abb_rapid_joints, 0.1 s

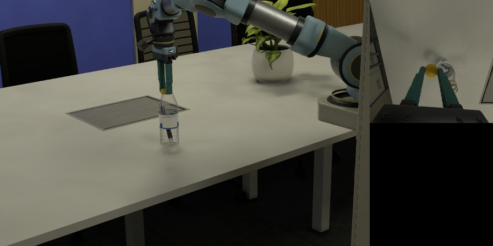R joints 37 61 -67 83 -123 -73 -104, 347 -715 208, 0 0 -100, -8 -100 0, 31. Torso joints 673. Camera 1431 831 689, -57 -76 -30, -79 61 -3
MoveAbsJ [36.8,61.2,-66.6,82.8,-123.1,-73.5,-103.8], vmax, fine, tool0;
g_MoveTo 30.6;
Set_torso [673.2];

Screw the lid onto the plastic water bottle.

MoveAbsJ [41.9,60.0,-65.4,76.5,-126.1,-76.7,-112.1], vmax, fine, tool0;
g_MoveTo 0.0;
